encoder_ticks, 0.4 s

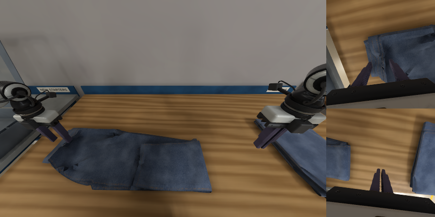R joints 102 77 -94 116 -84 96 43, 381 -362 142, 0 0 -100, -5 -100 0, 6. L joints 81 73 -83 87 -93 88 10, 454 482 65, 0 0 -100, -7 -100 0, 65. Torso joints 326. Base. Head 0 40. Camera 155 0 505, 77 0 -64, 0 -100 0
3208,2921,981,3373,1091,3138,2535,6,2969,2880,1100,3035,995,3050,2156,65,326,0,0,2048,2049,2504

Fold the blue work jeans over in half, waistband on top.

3208,2921,981,3373,1091,3138,2535,8,2965,2880,1100,3030,999,3046,2151,80,326,0,0,2048,2049,2504
